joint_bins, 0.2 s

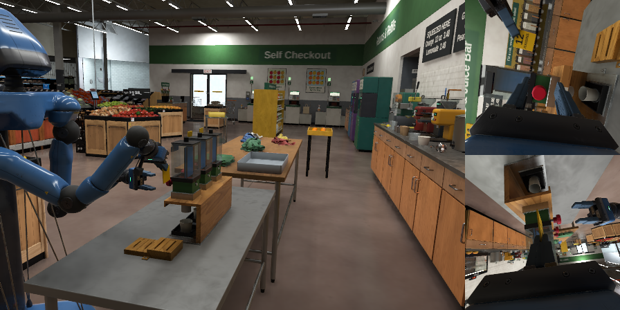R joints -13 54 87 53 -109 -41, 622 85 342, 5 79 -61, -100 5 -2, 2. L joints 21 -15 141 55 -52 49, 498 221 237, 95 -33 0, 1 1 -100, 51. Torso joints 493. Base. Camera 1198 -1139 634, -24 96 -18, 97 25 3

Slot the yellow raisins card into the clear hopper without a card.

124 127 138 134 125 144 0 128 128 128 128 128 128 139 128 128 128 128
